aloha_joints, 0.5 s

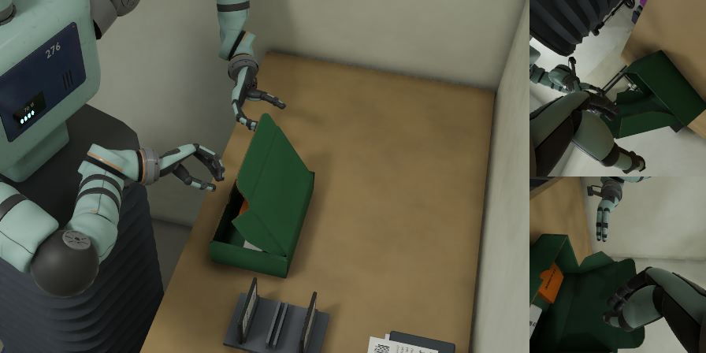R joints 79 19 -104 124 7 -88 84, 323 127 174, 76 22 -61, 3 93 37, 8, tips 13 27 105, 18 47 106, 3 48 105. L joints 2 96 -68 115 31 69 -107, 293 355 137, 98 -16 -8, 16 99 1, 68, tips 12 1 104, 18 -80 106, 3 -79 105. Torso joints 325. Base. Camera 886 -585 1211, -35 56 -75, 84 54 0
[0.029, 1.679, -1.183, 2.002, 0.544, 1.204, -1.859, 0.84, 0.012, 0.001, 0.104, 0.018, -0.080, 0.106, 0.003, -0.079, 0.105, 1.384, 0.324, -1.818, 2.159, 0.127, -1.542, 1.469, 0.10, 0.013, 0.027, 0.105, 0.018, 0.047, 0.106, 0.003, 0.048, 0.105, 0.325, 0.000, 0.000, 0.000]

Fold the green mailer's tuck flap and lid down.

[0.280, 1.657, -1.098, 1.693, -0.015, 1.311, -1.695, 0.87, 0.012, 0.002, 0.104, 0.018, -0.081, 0.106, 0.003, -0.081, 0.105, 1.299, 0.158, -1.366, 2.055, 0.759, -1.821, 1.588, 0.00, 0.013, 0.036, 0.104, 0.018, 0.041, 0.105, 0.003, 0.042, 0.105, 0.325, 0.000, 0.000, 0.000]
